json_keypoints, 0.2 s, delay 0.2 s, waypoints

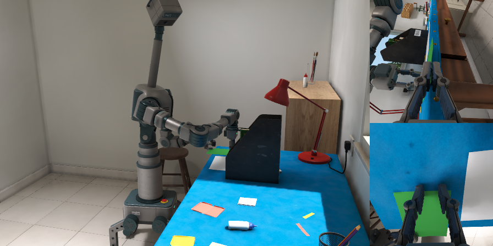R 530 -102 16, 1 1 -100, -17 -99 -1, 26. L 397 -20 -1, 19 -98 -4, -11 2 -99, 1. Base. Camera 538 -2070 693, -14 96 -25, 99 14 -2
{"right": {"points": [529.4, -103.0, 135.9, 533.9, -79.2, 16.2, 526.2, -124.5, 15.7]}, "left": {"points": [374.0, 97.2, 3.4, 395.9, -20.3, -11.8, 398.3, -20.7, 9.5]}, "base": [0.0, 0.0, 0.000]}

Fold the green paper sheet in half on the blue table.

{"right": {"points": [528.3, -103.3, 134.0, 532.4, -78.6, 14.4, 524.6, -124.3, 13.7]}, "left": {"points": [374.2, 97.2, 9.2, 395.6, -20.2, -7.0, 398.6, -20.7, 12.7]}, "base": [0.0, -0.2, 0.000]}
